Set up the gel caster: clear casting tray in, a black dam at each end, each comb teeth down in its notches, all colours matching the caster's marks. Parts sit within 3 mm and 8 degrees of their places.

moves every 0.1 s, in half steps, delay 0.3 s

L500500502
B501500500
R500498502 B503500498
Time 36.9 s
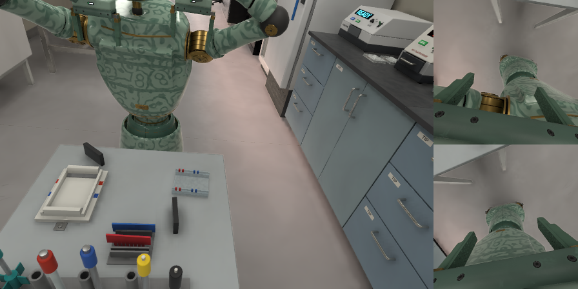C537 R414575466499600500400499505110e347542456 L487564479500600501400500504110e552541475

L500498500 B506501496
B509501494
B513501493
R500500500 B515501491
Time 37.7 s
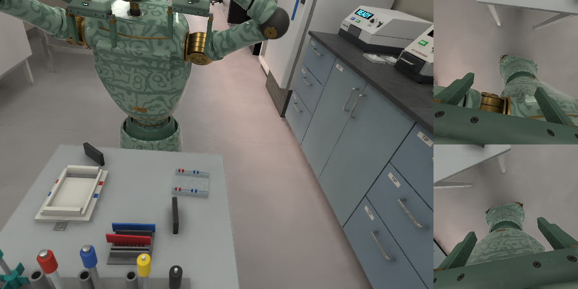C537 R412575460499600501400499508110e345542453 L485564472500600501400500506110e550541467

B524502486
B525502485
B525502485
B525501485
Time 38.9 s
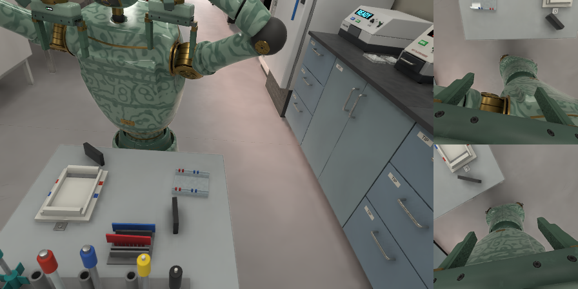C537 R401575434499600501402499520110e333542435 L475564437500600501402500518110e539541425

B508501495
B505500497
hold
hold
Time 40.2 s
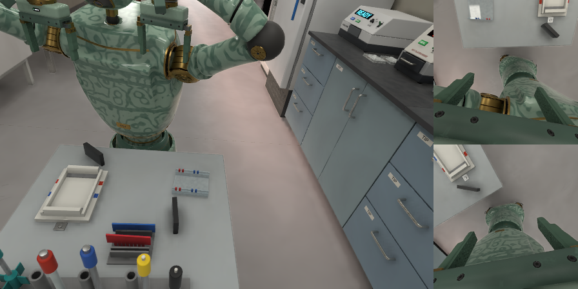C537 R396575430499600501402499522110e328543432 L472566429500600501401500517110e536543415

R449500512 L543588433498428500500
R471500507 L542590431498424500496
R488498503 L542590431498424500500
L542590431498424498500
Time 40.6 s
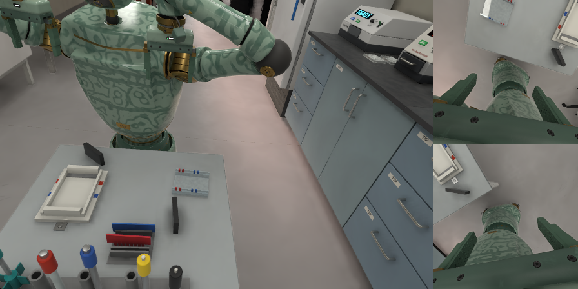C537 R382575433500600500402500522110e316545442 L478579419499600501402500480101e544554417

L542590431498424498500
L542590431498424500500
L542590431498426500500
L541586433498430500500
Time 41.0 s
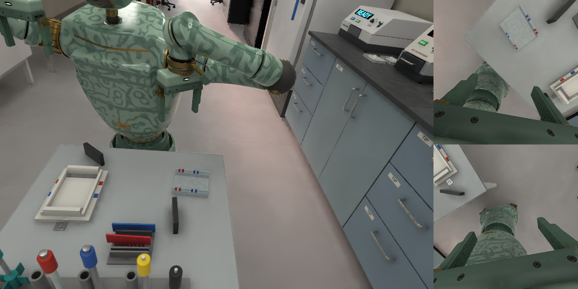C537 R379574434500600501402499522110e312546445 L487598404499600501427500432097e553568423

L536574442498438498500
L527558455498450498500
L517538470498466500500
L510520483498482500500
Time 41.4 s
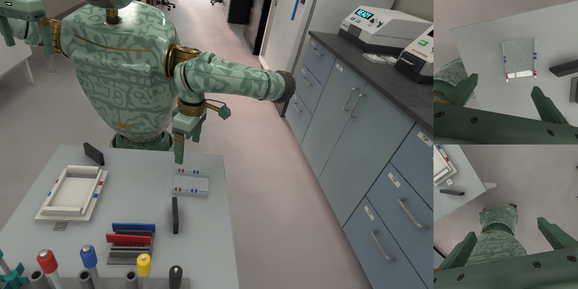C537 R379574434499600501403499522110e313546445 L496617390499600501472501404097e556576427

L505506493498492500500
hold
hold
hold
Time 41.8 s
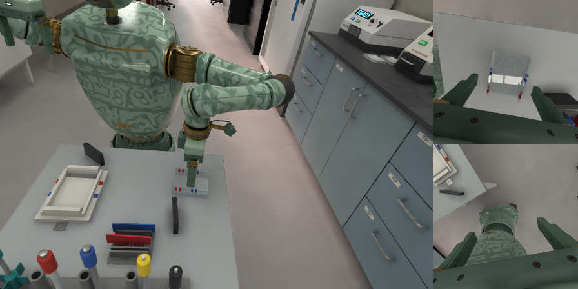C537 R379574434499600501403499522110e313546445 L500627383500600501499501400097e556578427

L500500500
L498504500
L498510498
L498518498
L498526498
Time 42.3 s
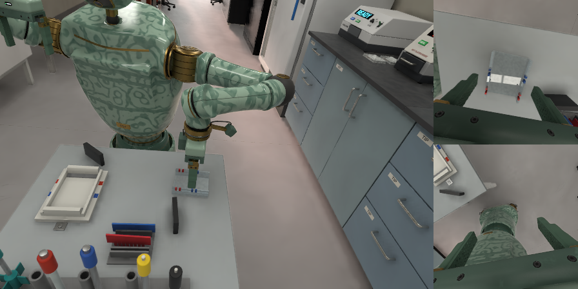C537 R379575434499600501403499522110e313546445 L500627382500600500500500400097e557578427

L496528498
L498528500
L500522502
L500514502
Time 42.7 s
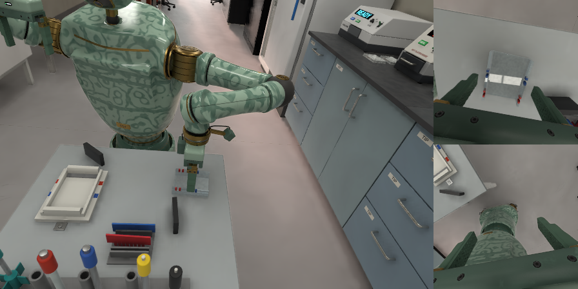C537 R379575434499600501403499522110e313546445 L500631382500600500500500400097e556579427

L500506500
hold
hold
L500498502500500500478
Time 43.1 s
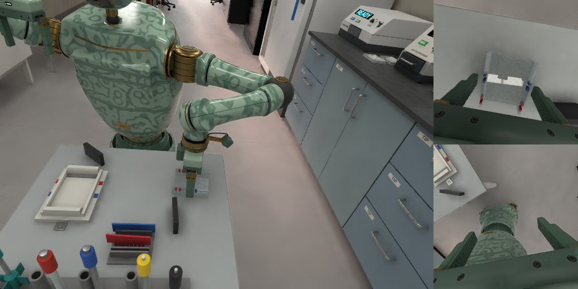C537 R379574434499600501403499522110e313546445 L500635382500600500500500400097e556580427

hold
hold
hold
hold
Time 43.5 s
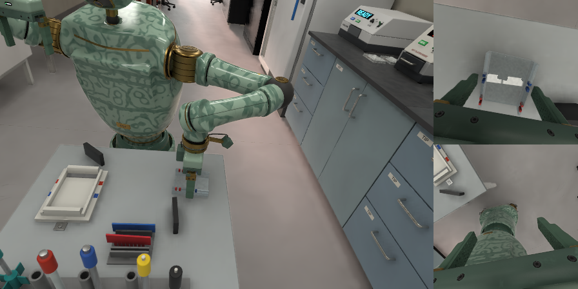C537 R379574434499600501403499522110e313546445 L500636382500600500500500400088e556580427

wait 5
L500490502
L498480502
L494460499500504500500
L486446498500508500500e492480485
L463440492500520500500
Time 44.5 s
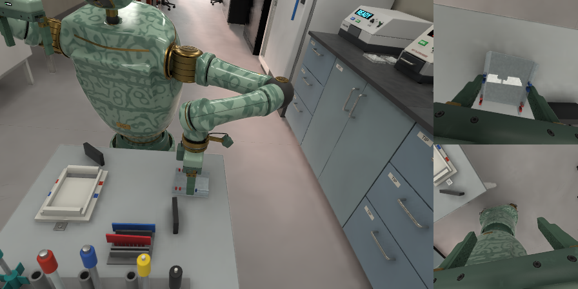C537 R379575434499600501403499522110e313546445 L500635382500600500500500400078e556580427

L438446487500536500500
L411464480500552500500
L393484478500562500500
L380494475500568500500
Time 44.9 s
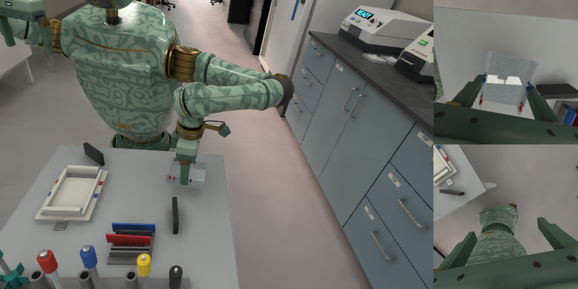C537 R379574434499600501403499522110e313546445 L494624380500600500489500401078e554577423

L374498474500572500500
L374500472500574500500
L374500472498574500500
L374500474498574502500
